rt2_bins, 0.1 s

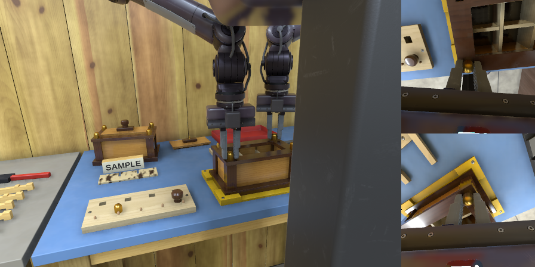R 410 -96 119, 0 0 -100, -28 -96 0, 17. L 283 64 118, 0 0 -100, -2 -100 0, 17. Base. Camera -297 173 351, 95 -6 -29, -8 -100 -4

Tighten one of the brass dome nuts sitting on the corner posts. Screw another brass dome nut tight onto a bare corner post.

0 128 128 128 128 128 82 233 128 128 128 128 127 82 233 128 128 128
